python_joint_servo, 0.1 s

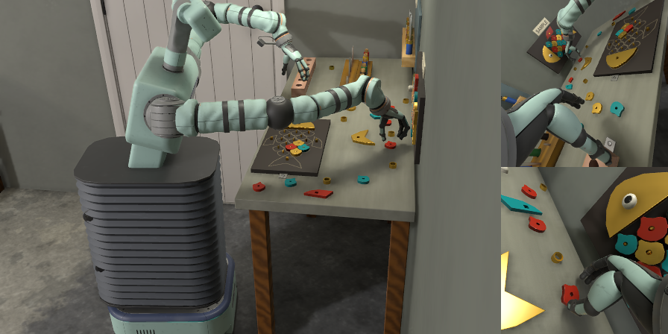R joints 105 24 -68 34 93 -66 34, 778 -49 35, -1 0 -100, 95 31 -1, 40, tips 13 13 104, 18 65 105, 3 66 105. L joints -42 109 65 115 129 -58 5, 480 320 104, 0 0 -100, -76 65 0, 81, tips 13 10 103, 18 -89 104, 3 -90 105. Torso joints 117. Base. Camera 474 -1716 897, -7 86 -50, 100 5 -6
right.servo_j([1.837, 0.423, -1.184, 0.590, 1.629, -1.156, 0.590])
right.gripper.move(0.040)
right.move_thumb(0.013, 0.013, 0.104)
right.move_index(0.018, 0.065, 0.105)
right.move_middle(0.003, 0.066, 0.105)
left.servo_j([-0.725, 1.903, 1.130, 2.012, 2.245, -1.011, 0.092])
left.gripper.move(0.081)
left.move_thumb(0.013, 0.010, 0.103)
left.move_index(0.018, -0.089, 0.104)
left.move_middle(0.003, -0.090, 0.105)
torso.move(0.117)
base.move(0.000, 0.000, 0.000)

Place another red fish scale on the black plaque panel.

right.servo_j([1.833, 0.439, -1.188, 0.625, 1.624, -1.160, 0.612])
right.gripper.move(0.041)
